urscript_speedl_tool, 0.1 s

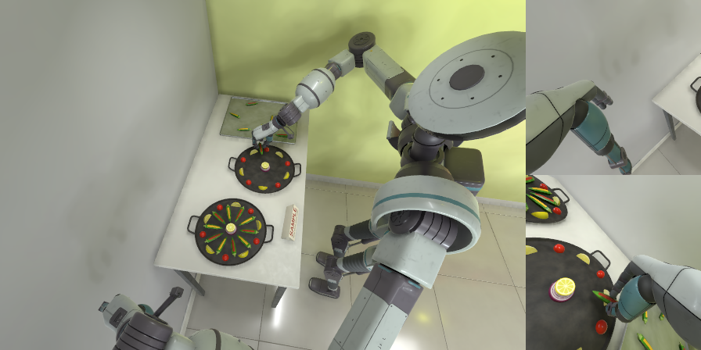R 19 993 873, -6 99 14, -99 -5 -10, 3, tips 21 41 153, 24 75 155, 9 54 86. L -301 775 70, 0 100 0, 93 0 -37, 119, tips 21 13 152, 30 -130 154, 6 -130 154. Base. Camera 1925, 3 82 57, 100 -3 0

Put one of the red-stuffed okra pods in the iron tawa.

speedl(in_tool([0.024, -0.009, 0.014, 0.00, 0.00, 0.00]), a=5) # right
rq_move(255) # right
set_thumb([0.000, 0.000, 0.000]) # right
set_index([0.000, 0.000, 0.000]) # right
set_middle([0.000, 0.000, 0.000]) # right
speedl(in_tool([0.000, 0.000, 0.000, 0.00, 0.00, 0.00]), a=5) # left
rq_move(0) # left
set_thumb([0.000, 0.000, 0.000]) # left
set_index([0.000, 0.000, 0.000]) # left
set_middle([0.000, 0.000, 0.000]) # left
set_base([0.000, 0.000, 0.00])
